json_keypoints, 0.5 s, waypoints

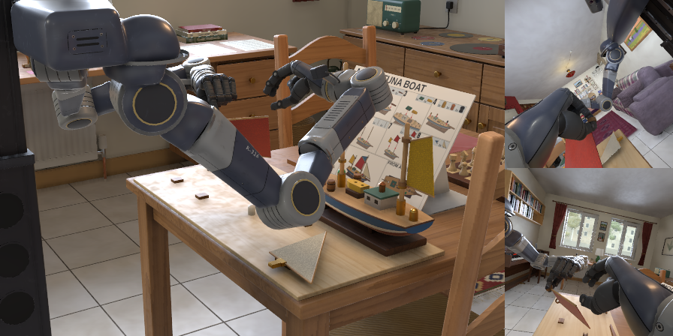R 475 41 289, -42 66 -62, 21 74 64, 21, tips 15 29 125, 24 65 126, 6 65 125, -10 40 66, -22 39 60. L 376 115 244, -21 -74 -65, 16 62 -76, 0, tips 16 -39 125, 16 -54 125, 7 -44 67, -10 -41 60, -22 -40 54. Base. Camera -359 -1230 651, 50 81 -32, 85 -52 -1
{"right": {"points": [525.5, -38.3, 363.7, 471.2, 26.0, 275.6, 479.8, 56.5, 302.3], "thumb": [14.7, 28.5, 124.5], "index": [24.1, 64.8, 125.6], "middle": [6.2, 65.1, 125.5], "ring": [-9.8, 40.1, 66.0], "little": [-21.6, 39.1, 59.5]}, "left": {"points": [400.5, 202.9, 321.7, 377.5, 121.0, 236.5, 374.2, 108.5, 251.8], "thumb": [15.8, -38.9, 124.5], "index": [16.3, -54.0, 125.4], "middle": [6.6, -43.8, 66.9], "ring": [-10.3, -41.3, 59.8], "little": [-21.9, -40.3, 54.1]}, "base": [0.0, 0.0, 0.000]}

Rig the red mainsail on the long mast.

{"right": {"points": [505.8, -60.6, 324.5, 451.8, 17.6, 248.3, 469.5, 44.4, 274.5], "thumb": [14.8, 28.9, 124.5], "index": [24.0, 64.9, 125.6], "middle": [6.2, 64.7, 125.4], "ring": [-9.9, 40.0, 66.0], "little": [-21.4, 39.0, 59.3]}, "left": {"points": [400.5, 203.1, 321.7, 377.6, 121.2, 236.4, 374.2, 108.5, 251.9], "thumb": [16.3, -43.9, 123.2], "index": [16.9, -49.7, 124.2], "middle": [6.6, -43.8, 67.0], "ring": [-10.4, -41.9, 59.2], "little": [-21.2, -40.5, 53.8]}}
